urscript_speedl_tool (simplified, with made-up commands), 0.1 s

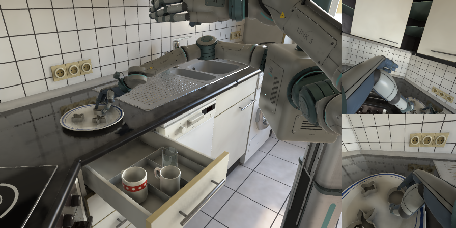R -309 421 929, -43 77 -47, -73 0 68, 22, tips 15 16 122, 15 72 123, 7 33 78, -8 29 71, -16 30 62. L 10 29 604, -57 42 70, 82 37 44, 93, tips 15 10 122, 21 -103 119, 4 -105 123, -13 -106 119, -28 -102 98. Camera 599, 0 43 90, 100 0 0

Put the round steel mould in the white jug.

right: speedl(in_tool([0.044, -0.015, -0.051, 0.00, 0.00, 0.00]), a=5)
right: rq_move(237)
right: set_thumb([0.000, 0.000, 0.000])
right: set_index([0.000, 0.000, 0.000])
right: set_middle([0.000, 0.000, -0.011])
right: set_ring([0.000, -0.003, -0.011])
right: set_little([0.002, 0.003, -0.015])
left: speedl(in_tool([0.000, 0.000, 0.000, 0.00, 0.00, 0.00]), a=5)
left: rq_move(0)
left: set_thumb([0.000, 0.000, 0.000])
left: set_index([0.000, 0.000, 0.000])
left: set_middle([0.000, 0.000, 0.000])
left: set_ring([0.000, 0.000, 0.000])
left: set_little([0.000, 0.000, 0.000])
